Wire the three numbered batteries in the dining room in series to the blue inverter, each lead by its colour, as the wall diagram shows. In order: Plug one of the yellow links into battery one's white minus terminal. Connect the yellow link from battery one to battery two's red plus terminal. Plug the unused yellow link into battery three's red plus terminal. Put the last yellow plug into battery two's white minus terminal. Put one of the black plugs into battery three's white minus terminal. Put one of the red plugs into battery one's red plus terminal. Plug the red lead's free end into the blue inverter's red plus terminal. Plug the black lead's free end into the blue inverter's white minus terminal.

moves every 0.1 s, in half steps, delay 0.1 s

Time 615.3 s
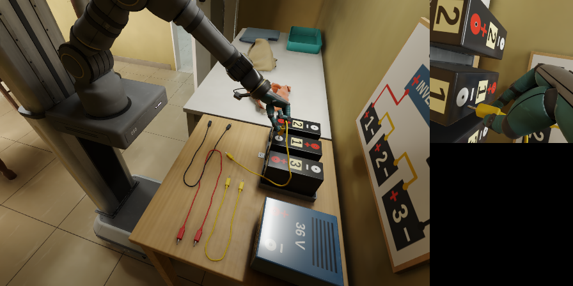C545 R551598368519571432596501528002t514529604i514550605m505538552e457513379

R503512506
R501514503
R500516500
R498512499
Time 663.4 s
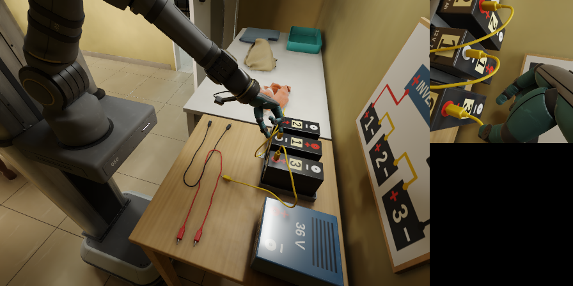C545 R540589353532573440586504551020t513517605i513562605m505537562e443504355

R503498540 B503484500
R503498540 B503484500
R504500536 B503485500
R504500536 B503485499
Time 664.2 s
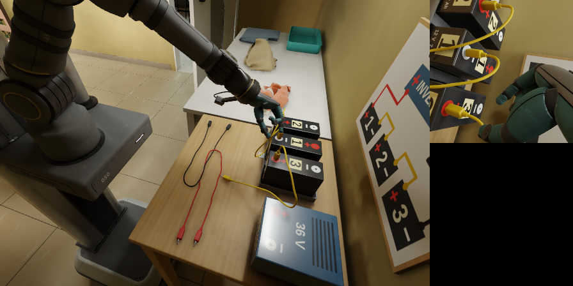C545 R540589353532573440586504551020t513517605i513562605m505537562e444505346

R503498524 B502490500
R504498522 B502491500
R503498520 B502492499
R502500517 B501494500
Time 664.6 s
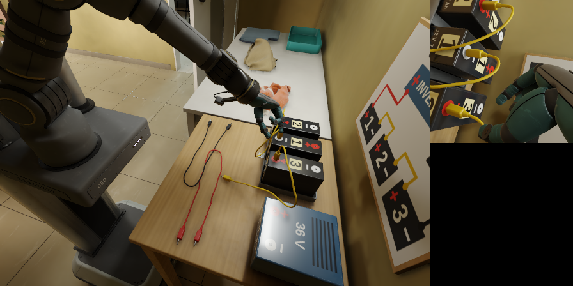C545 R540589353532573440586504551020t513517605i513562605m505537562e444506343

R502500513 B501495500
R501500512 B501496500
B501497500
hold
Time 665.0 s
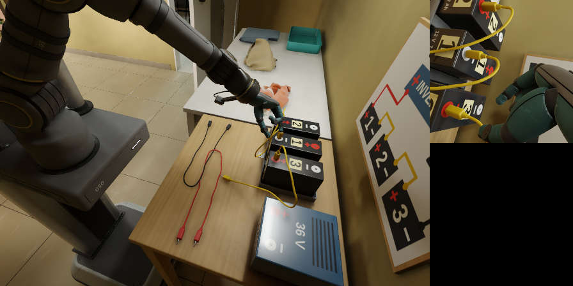C545 R540589353532573440586504551020t513517605i513562605m505537562e445506342

R500498500
R500498500
hold
hold
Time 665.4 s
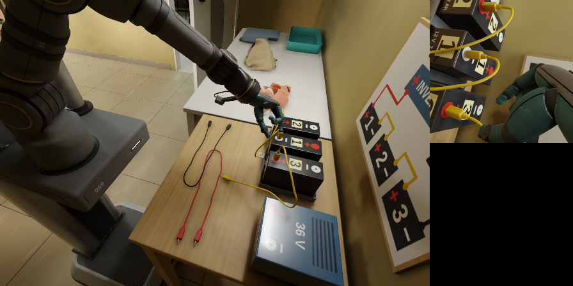C545 R540589353532573440586504551020t513517605i513562605m505537562e445506341

R498488495511492501500
R496480491523484503500
R489476478537476504500
R479484466546470504500
R470500455552468509500
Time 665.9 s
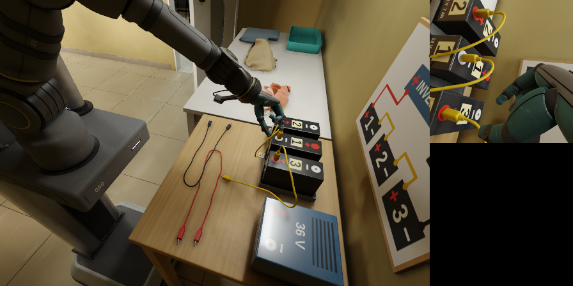C545 R540587353535579449582500557020t513517605i513562605m505537562e442504339

R462516448554466517500
R465526447552468530500
R469532452550470538500e516526448
R476540460543474548500
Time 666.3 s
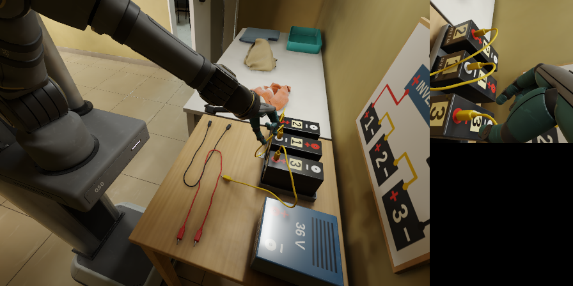C545 R535589347535591480571487569020t513517605i513562605m505537562e438504324

R479548462539476555500
R484552467534478559500
R485556469531478562500
R485558474529478561500
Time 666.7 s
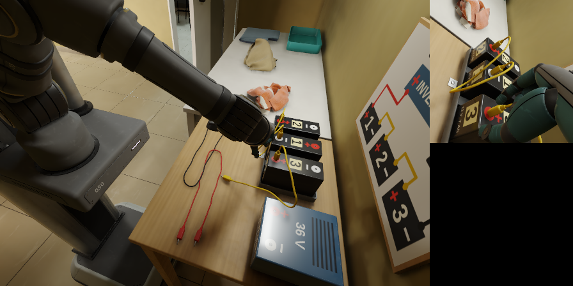C545 R531596341510599507564489576020t513517605i513562605m505537562e445511320

R484562475526478561500
R482570479527478560500
R478578486525480559500
R476576494522484548500
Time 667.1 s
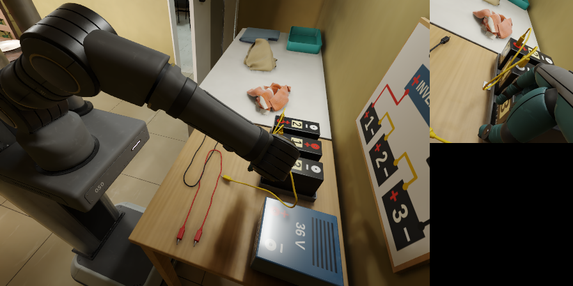C545 R527607338470593523556497583020t513517605i513562605m505537562e461534316

R477564501516488533500
R484542505509494518500
R491522504
hold
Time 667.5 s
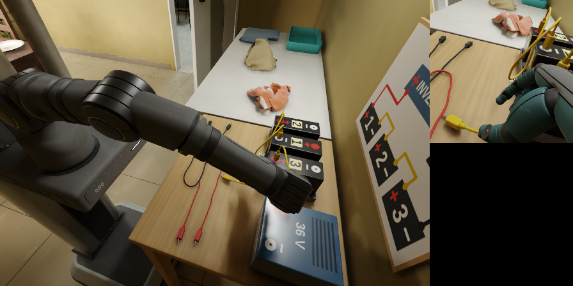C545 R523616338453583528551500586020t513517605i513562605m505537562e465546316

hold
hold
R486506504496508491500t500502500i500498500
R473516508491518484500t500504499i500496499
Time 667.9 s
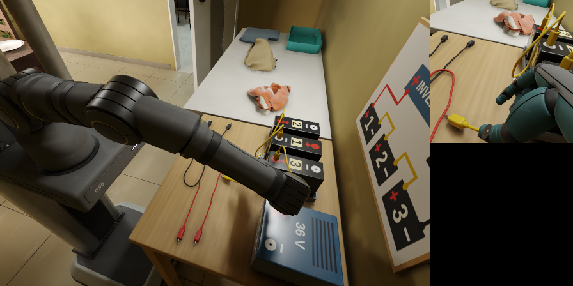C545 R523618338452583528551500586020t513517605i513562605m505537562e465547316

R454530514485528476500t501515497i502485497m500500498
R442544519482530475500t500504500i500497500m500500499
R444552525485524481500t501514497i502487497m500500498
R453554525t500494501i499506501m500500501
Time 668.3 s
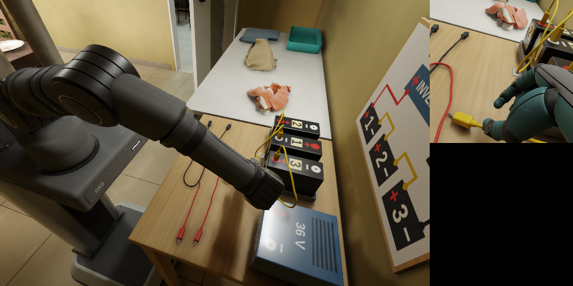C545 R518622340464589528561500579006t513526603i514553604m505537561e460534313

R469544520
R482530513
Ri499504501
hold
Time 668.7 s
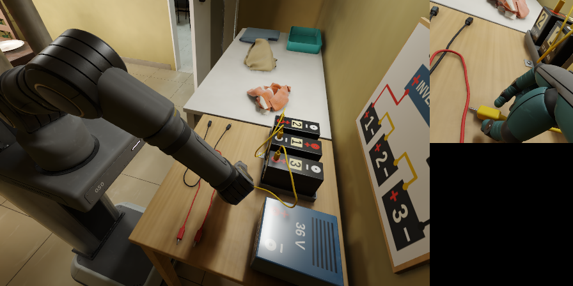C545 R512630344470592526566500576013t513522604i513557605m505537562e457531312

hold
hold
Rt500504500i500495500
hold
Ri500495500
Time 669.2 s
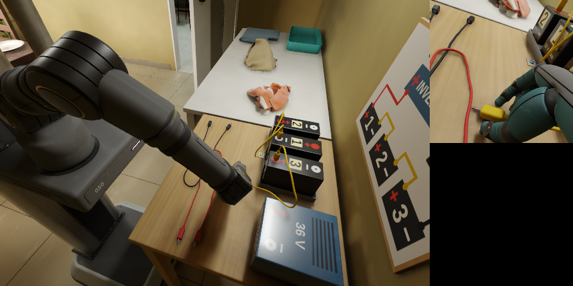C545 R511630344470592526565500576013t513521604i513557605m505537562e458531312

Rt499504500i500495500
Rt500503500i501495500
Ri501495500
Rt500503500i501495500
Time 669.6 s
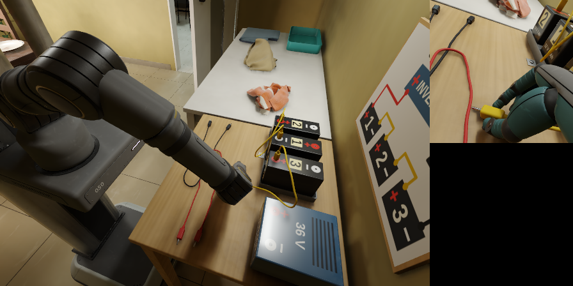C545 R511630344470592526565500576005t513526604i513551606m505537562e458531312

Rt500503500i500495500
Rt500501500i500497499
Rt501506498i501493497m500500499
Rt501511496i502488495m500500497
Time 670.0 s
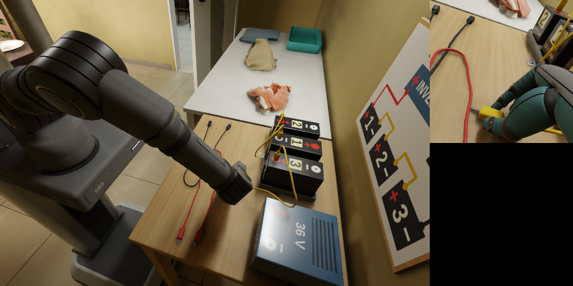C545 R511630344470592526565500576004t513526605i513549606m505537562e458531312

Rt501513496i502488495
Rt501513496m500500497
Ri502488495m500500497
hold
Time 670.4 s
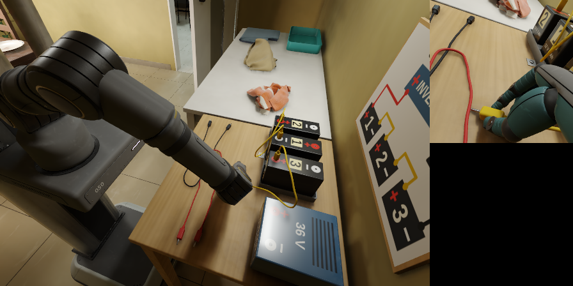C545 R511630344470592526565500576003t513527604i513547605m505537558e458531312

Rm500500497
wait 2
R498474499497498494500t502520493i503482492m500500498
R499446502491498486500t503525489i505477488m500500498
R508410506485496476500t503525489m500500498
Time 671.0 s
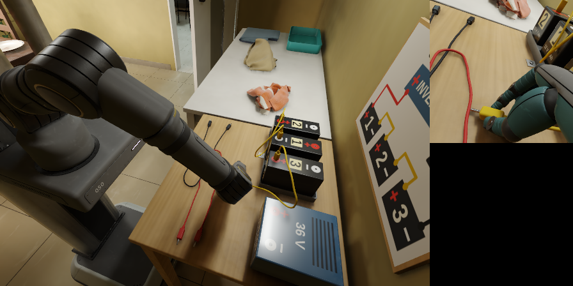C545 R511629344471592525565500576002t512528604i515547605m505537555e457530312

R522388518480494469500t504525489i503476487m500501498
R550380533478494465500
R575380551477492463500
R596386562477492463500
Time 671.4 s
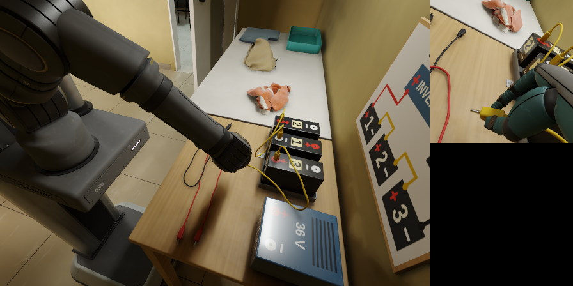C545 R518610348489599512562497578002t512528604i514547605m505538553e449515318

R606390570476492460500
R611396572476494460500
R615402574475492457500
R622414578474492455500
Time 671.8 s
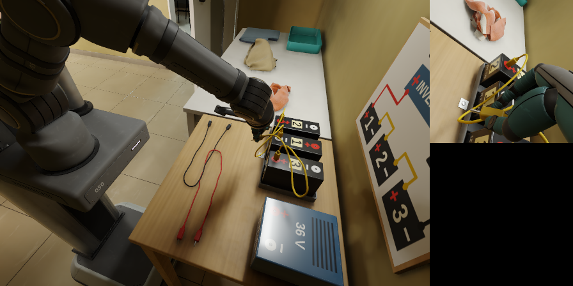C545 R537593359510599498558496581002t512528604i514547605m505538553e450512328

R627428581472492451500
R632446584468492449500
R636464586467492446500
R637482587467490446500
